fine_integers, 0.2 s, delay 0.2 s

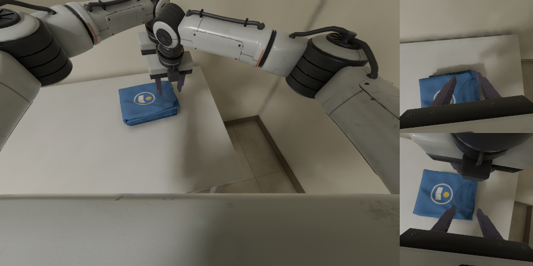R 569 119 904, 33 22 -92, 37 -93 -9, 65. L 692 172 904, 29 21 -93, 36 -93 -9, 63. Base. Head 0 58. Camera 139 0 1265, 53 0 -85, 0 -100 0
56866,11920,90377,-28809,-5197,-5493,6532,69214,17156,90381,-28985,-5211,-4895,6303,0,0,0,-2,10109

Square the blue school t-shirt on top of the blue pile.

56785,12054,90642,-28919,-5245,-5372,6531,69254,17401,90621,-29048,-5240,-4880,6603,14,0,-5,-5,10107
